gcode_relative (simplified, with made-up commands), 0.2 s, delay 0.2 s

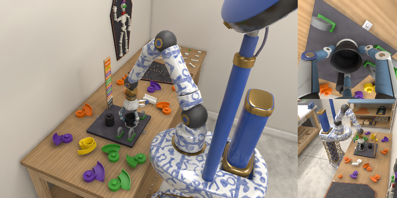R 430 -148 63, 0 0 -100, 1 100 0, 67, tips 0 -43 146, 35 20 146, -36 21 146. Base. Camera -30 819 999, 28 -75 -59, -93 -38 5

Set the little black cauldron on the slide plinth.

G91 G1 X0.2 Y0.5 Z-4.1 A0.0 B0.0 C0.0 S52.5
M100 (index) 0.6 1.0 0.5
